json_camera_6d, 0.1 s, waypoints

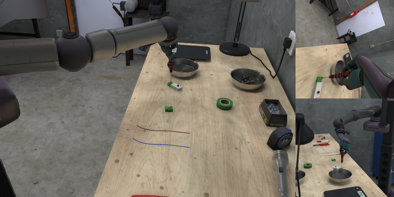R 96 -172 1139, 38 62 69, -30 -62 73, 4, tips 14 34 124, 17 60 126, 7 45 62, -10 43 56, -22 42 51. Camera 1526, 1 -83 -56
{"arm": {"position": [0.096, -0.172, 1.139], "rotation": [-0.877, 0.477, 0.050, -0.297, -0.621, 0.726], "gripper": 0.004, "thumb": [0.014, 0.034, 0.124], "index": [0.017, 0.060, 0.126], "middle": [0.007, 0.045, 0.062], "ring": [-0.010, 0.043, 0.056], "little": [-0.022, 0.042, 0.051]}}

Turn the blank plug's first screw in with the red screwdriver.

{"arm": {"position": [0.094, -0.170, 1.143], "rotation": [-0.928, 0.341, 0.147, -0.111, -0.634, 0.765], "gripper": 0.000, "thumb": [0.020, 0.054, 0.117], "index": [0.019, 0.040, 0.118], "middle": [0.007, 0.045, 0.062], "ring": [-0.010, 0.043, 0.056], "little": [-0.021, 0.041, 0.052]}}
